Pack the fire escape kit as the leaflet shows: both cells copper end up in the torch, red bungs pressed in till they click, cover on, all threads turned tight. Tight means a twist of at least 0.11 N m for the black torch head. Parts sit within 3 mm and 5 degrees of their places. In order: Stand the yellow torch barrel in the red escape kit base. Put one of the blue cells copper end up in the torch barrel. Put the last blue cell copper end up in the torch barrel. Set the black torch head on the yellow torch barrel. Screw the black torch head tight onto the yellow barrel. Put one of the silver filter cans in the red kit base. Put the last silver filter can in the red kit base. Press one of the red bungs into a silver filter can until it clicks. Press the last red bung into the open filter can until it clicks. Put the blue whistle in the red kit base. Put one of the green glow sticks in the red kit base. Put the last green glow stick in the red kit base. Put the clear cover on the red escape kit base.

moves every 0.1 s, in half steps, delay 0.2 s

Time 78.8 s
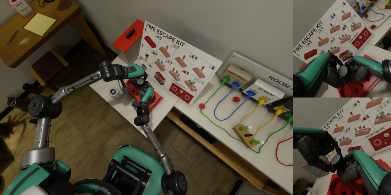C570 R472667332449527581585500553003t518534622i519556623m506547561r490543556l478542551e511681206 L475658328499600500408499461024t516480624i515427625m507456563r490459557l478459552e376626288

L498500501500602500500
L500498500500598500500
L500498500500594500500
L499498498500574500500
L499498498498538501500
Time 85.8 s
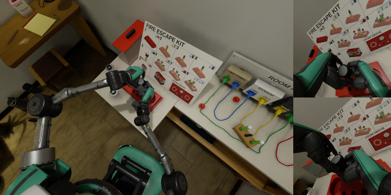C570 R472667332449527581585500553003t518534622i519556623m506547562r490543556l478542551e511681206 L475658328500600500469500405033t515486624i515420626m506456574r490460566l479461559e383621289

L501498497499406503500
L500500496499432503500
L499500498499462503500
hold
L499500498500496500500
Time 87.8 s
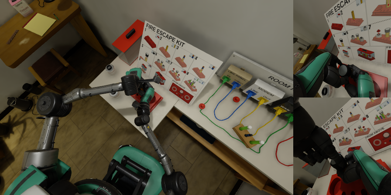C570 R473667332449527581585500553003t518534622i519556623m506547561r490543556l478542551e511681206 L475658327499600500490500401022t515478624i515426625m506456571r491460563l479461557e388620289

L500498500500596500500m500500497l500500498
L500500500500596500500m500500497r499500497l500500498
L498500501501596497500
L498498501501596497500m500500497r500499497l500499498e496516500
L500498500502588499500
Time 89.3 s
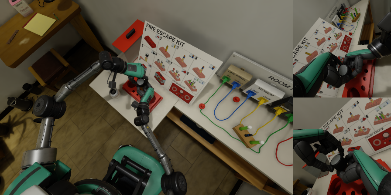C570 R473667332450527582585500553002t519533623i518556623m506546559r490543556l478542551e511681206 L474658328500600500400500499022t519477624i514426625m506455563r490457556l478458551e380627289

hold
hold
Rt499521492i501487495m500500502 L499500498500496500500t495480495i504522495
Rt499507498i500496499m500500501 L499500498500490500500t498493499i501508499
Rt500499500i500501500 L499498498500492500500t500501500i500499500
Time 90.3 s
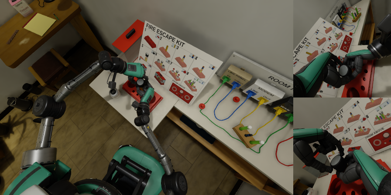C570 R473667331449527581585500553007t519530623i517559623m506546560r490543556l478542551e511681206 L474656328500600500400500494026t519480625i514423625m506455563r489457556l478458551e379626289

R503498494t497483501i498521502m500499509r500499505l500499504 L499478498500458500500t497507500i501496500r500502506l500501503e481478499
R503498494m500500508r500499503 L498492501500420500500i501499500m500500506l501503504e469474497
Rt498494500i499506500m500500506r500501505l501499504 L500498500500402500500m500500506r500500503l501502505e477470495
R503498496m500500504l501499504 L501498497499400498500r500500502
R504498495m500500503r500501503l501499504 L501498497499398498500r500500502l500499503
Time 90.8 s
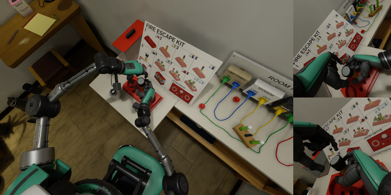C570 R473666330449527581585500553035t516512624i516581626m506543571r490541561l478540556e512682205 L474652328499600500414499449037t516489625i515417625m506456571r490460562l478461556e375620288

R505500493r500500502 L502500499500398500500r500500502l500500502
R505496493 L503500501500398500500r500500502
R506496490r500499501 L502500499500404500500r500500502e570478498
Rr500499501 L499498498501438502500
L499498498501476502500
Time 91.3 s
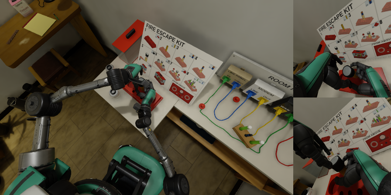C570 R475666328449527581585500553035t515512624i516581626m506543574r490541565l479539560e514682203 L474652327501600500487500401037t515489625i515417625m506456574r490460565l478461560e387615288

hold
hold
hold
hold
L502500499
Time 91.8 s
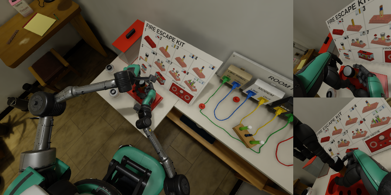C570 R475666328449527581585500553035t515512624i516581626m506543574r490540566l479539560e514682203 L474651327500600500498500400037t515489625i515417625m506456574r490460566l478461560e389614288

L502500499
hold
hold
R514492479
R528486460t500503500i500497500 L495500498t499503500i500497500
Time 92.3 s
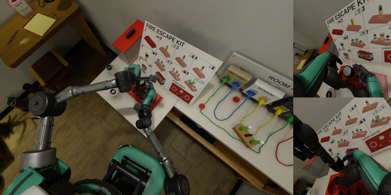C570 R475666328449527581585500553035t515512624i516581626m506543574r490540566l479539560e514682203 L474652327500600500498500400037t515489625i515417625m506456574r490460566l478461560e390614288

R550484450496496497500t500505500i500495500e558490457 L473504497500500491500t499509500i500491500
R569486451492490493500t500501500i500499500e581472453 L447512495500498479500t500511500i500489500
R583492457490482490500t500510499i500491499m500500499r500500499l500501499e595454448 L421518493500496470500
R591496466488478486500t500501500i500499500m500500501r499500500l500501500e596438447 L405522493500496466500
R597496470486476487500t500507499i500492499m500500499r499500500e593422449 L399522491500496463500
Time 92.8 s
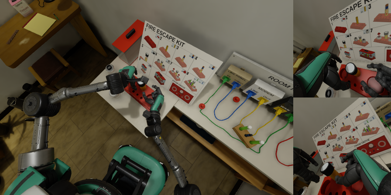C570 R489663316445534576581499559028t515516624i515576625m506543574r490540566l479539559e530677192 L465654326512599500499500400053t515499625i515407625m506456574r490460566l478461560e374618287

R599498469485478485500t500498500i500503500m500500501r500500501e584416449 L398524489500496463500
R598498467485478485500 L398524489500496463500
R598498467486478487500t500497501 L398524492501496465500
R599496469486478487500 L398526492501496465500
R596498470486478487500 L399526491500496463500
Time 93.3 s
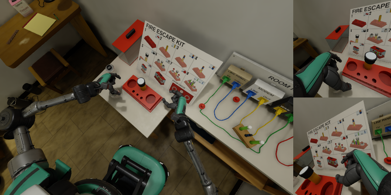C570 R514664307436550558566498575027t515518624i515576625m506543575r490540566l479540560e550656179 L440660324544590503503501400054t515500625i515406625m506456574r490460566l478461560e338626271

R581498474489480488500 L399526491500496463500
R562500480491484491500 L406526495501496465500
R533500489494490494500l500499500 L443536497501498472500
L482540501499500482500
R500500500 L501530502500500491500
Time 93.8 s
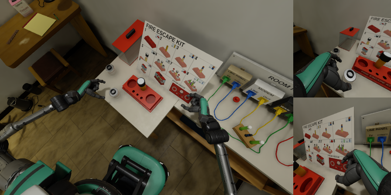C570 R532664301433561543553499585027t515517625i515576625m506543575r490540566l479539560e554647175 L418667322569572505507501400054t515500625i515406625m506456574r490460566l478461560e318625243

hold
hold
R499500498
hold
hold
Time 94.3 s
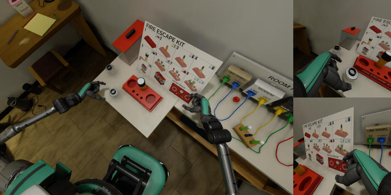C570 R532664300433561542553499585027t515517625i515576625m506543575r490540566l478539560e554647175 L418670322572569505507500400054t515500625i515406625m506456574r490460566l478461560e318625243

R501502502
R501502502
hold
hold
L514512501
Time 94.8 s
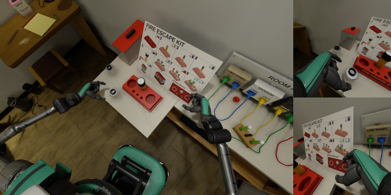C570 R532665301433561542553499585027t515517625i515576625m506543575r490540566l478539560e554648175 L418670322572569505507500400054t515500625i515406625m506456574r490460566l478461560e318625243

L530524500t500498500i500503500
L537532500t500496500i500505500
R500500500 L535532501t500496500
L533528502
L528524501t500488500i501512500m500500498r500500498l501500498
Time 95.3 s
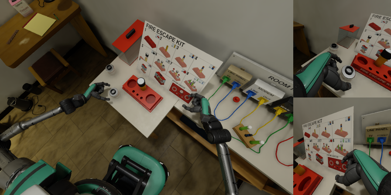C570 R532665301433561542553499585027t515517625i515576625m506543575r490540566l478539560e554648175 L425676322572569505507500400049t515497625i515410625m506456574r490460566l478461560e321627250

L516514500t500498500i501503500m500500501r500499500l501500500
L504504500t500501500i500497500m500500501r500500501
Ll500500501
Lt500498500i500504500
Li500504500
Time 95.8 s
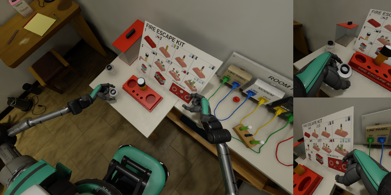C570 R532665301433561542553499585027t515517625i515576625m506543575r490540566l478539560e554648175 L429680322572569505507500400045t515494625i515412626m506456574r490460566l479461560e323628254

Li500504500
Lt500497500i500504500
Lt500497500
Li500505500
Lt500497500i500499500
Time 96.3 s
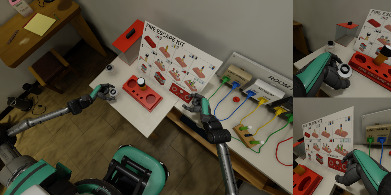C570 R532665301433561542553499585027t515517625i515576625m506543575r490540566l478539560e554648175 L429680322572569505507500400038t515490625i515418626m506456574r490460566l479461560e323628254

Lt500497500i500504500
Lt500485498i501515498m500500497r500499498l500499498
Lt501475496i502527495r500500497l501500497
Lt502472494i503528493m500500497r500500497l501500497
Lt502470494i503530493m500500497r500500497l501500497
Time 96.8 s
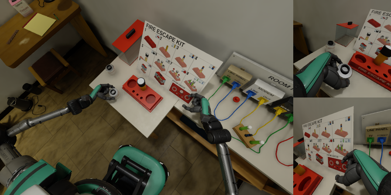C570 R532665301433561542553499585027t515517625i515576625m506543575r490540566l478539560e554648175 L429680322572569505507500400034t515487624i515421625m506456572r490460564l479461558e323628254

Lm500500497r500500497
Lm500500497r500500497l500500498
Lm500500497r500500497l500500498
L500496500
L502474499498498501500t502469493m500500497r500499497l500499498
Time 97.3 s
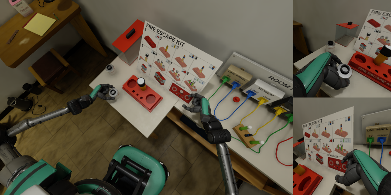C570 R532665301433561542553499585027t515517625i515576625m506543575r490540566l478539560e554648175 L429680322572569505507500400034t515488625i514422625m506456567r490460560l479461554e323628254

L509452495
L537446484500492500500m500500497l500499498
L567452472500486500500
L587460464500482500500m500499498r500499499l500499499e552502570
L592466463500482500500
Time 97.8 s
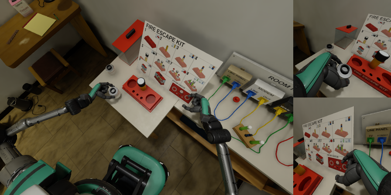C570 R532665301433561542553499585027t515517625i515576625m506543575r490540566l478539560e554648175 L436670320572569509513500401033t515487624i514421625m507456563r490459557l478459552e326628258

L593468465502480499500
L592472463500480500500r499498499
L593472465500478500500
L594476471500474500500e637498571
L590486478500470500500e644498558
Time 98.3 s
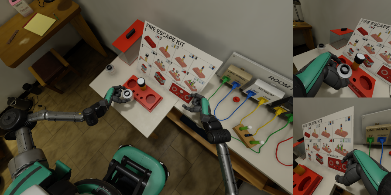C570 R532665301433561542553499585027t515517625i515576625m506543575r490540566l478539560e554647175 L460662311569569522531500405034t515487624i514421625m506455562r490457556l478459551e350629279

L585496485500468500500t501470493i505530492e643502540
L572510497500466500500e629508523
L557518505502466499500
L540532506500474500500
L527538503500482500500
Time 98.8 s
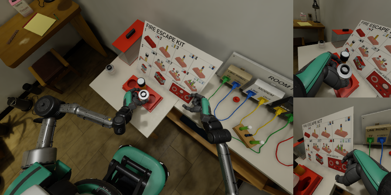C570 R532665301433561542553499585027t515517625i515576625m506543575r490540566l478539560e554647175 L480663310559569541557500418034t513487624i516422625m506455562r490457556l478459551e384630289

L511526503
L503510501
hold
Lt504470494
hold
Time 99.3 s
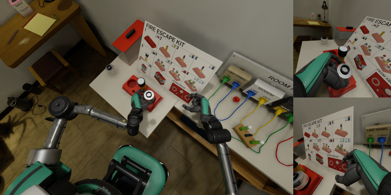C570 R532665301433561542553499585027t515517625i515576625m506543575r490540566l478539560e554647175 L484668311556569546564500423034t513487624i516422625m506455562r490457556l478459551e392633288

L504502498500500496500
L504508495498500492500
L503510496499500494500
L499510498t504469494i502529493
L500510500
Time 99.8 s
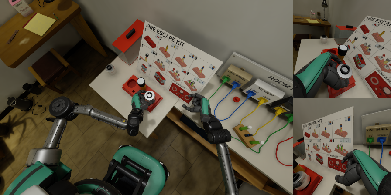C570 R532665301433561542553499585027t515517625i515576625m506543575r490540566l478539560e554647175 L484670310558567546564497423034t514488624i516422625m506455562r490457556l478459551e391635288

L500508500
hold
L499502498
hold
hold
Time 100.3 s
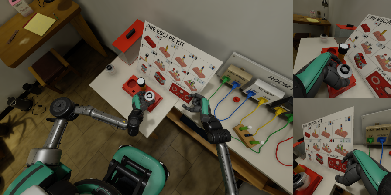C570 R532665301433561542553499585027t515517625i515576625m506543575r490540566l478539560e554647175 L484671310558567546564497423034t516487625i513421625m506455562r490457556l478459551e391636288

L502510499501500502500e504498500
L501522497504500503500e504502500
L501528497505500502500e508508498
L502526499504500503500t501477496i504523496
L502516499t500492499i501508499
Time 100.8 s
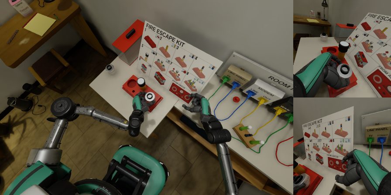C570 R532665301433561542553499585027t515517625i515576625m506543575r490540566l478539560e554647175 L484676310558567547564499423034t516487625i513422625m506455562r490457556l478459551e392637288

Lt500501500i500499500
Li499499500
Lt501501500i500498500
Lt501502500i500498500
Lt500505500i500495500m500501502r500501501l500501501
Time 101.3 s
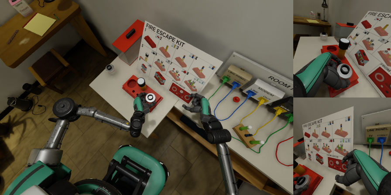C570 R532665301433561542553499585027t515517625i515576625m506543575r490540566l478539560e554647175 L485678310557567547564500423038t515490625i513419625m506455562r490457556l478459551e393637288

Lt500507500i501492500m500501506r500501502l500501504
Lt499505500i501494500r500502506l500501503
Lt499502500i501497500m500500506r500501504l501501506
Lt500499500m500500506r500501507l501501504
Lt500499500m500500505l501501504
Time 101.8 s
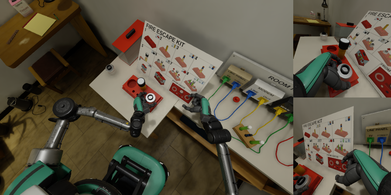C570 R532665301433561542553499585027t515517625i515576625m506543575r490540566l478539560e554647175 L485678310557567547564500423048t515496625i514411625m506456569r490459561l478460555e393637288

Lr500501503
Lr500500501
Lm500500501r500500501
L496496497
L484478488
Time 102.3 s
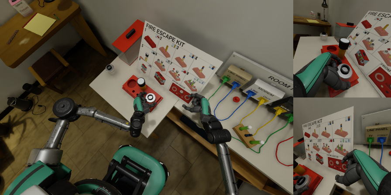C570 R532665301433561542553499585027t515517625i515576625m506543575r490540566l478539560e554647175 L485678310557567547564500423047t515496625i515411625m506456574r490460566l479461559e393637288

L469460481t500503500i501497500
L443456495502498499500t500505500i501495500
L422466520i500495500e421478502
L409480543502498499500e404476496
L407490555e397484486
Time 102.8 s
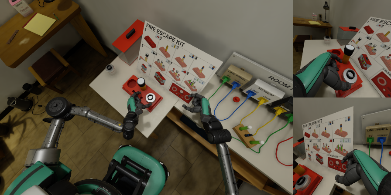C570 R532665301433561542553499585027t515517625i515576625m506543575r490540566l478539560e554647175 L473670309557567548564501423053t515500625i515407625m506456574r490460566l479461559e382634288

L407496563499496498500e396490477
L407496563501496497500e399492469
L407496563502496499500e405492463
L404498562502496499500e411492458
L407498563501496497500e418492454
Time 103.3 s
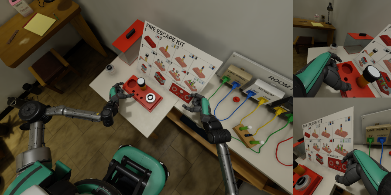C570 R532665301433561542553499585027t515517625i515576625m506543575r490540566l478539560e554647175 L449668325556566550566501425055t515500625i515405625m506456574r490460566l479461559e355631282

L407498563501496497500e426490452
L406496561
L406496561502496499500
L407496563
L413500561502496499500
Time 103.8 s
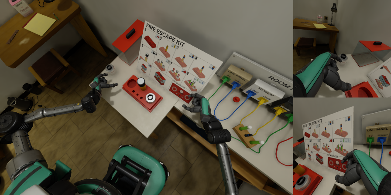C570 R532665301433561542553499585027t515517625i515576625m506543575r490540566l478539560e554647175 L424668342556564553568500427055t515500625i515405625m506456574r490460566l479461559e336629269

L445512558
L479524550501498497500
L500520530
L501506511
hold
